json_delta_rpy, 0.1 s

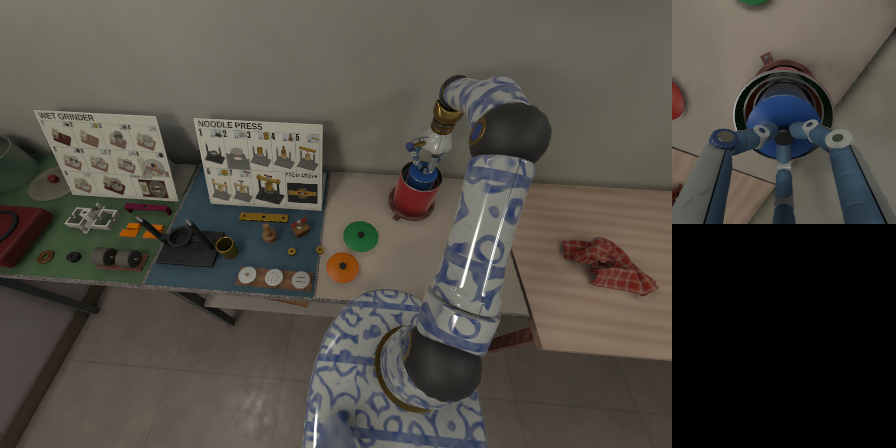R 628 -76 182, -1 0 -100, 100 -3 -1, 15, tips 0 -16 145, 14 7 145, -13 7 146. Base. Head 5 58. Camera 10 157 796, 53 5 -85, 9 -100 0

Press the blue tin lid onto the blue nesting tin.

{"arm": {"position": {"x": -0.4, "y": 0.0, "z": -18.8}, "grip": 0.12}}
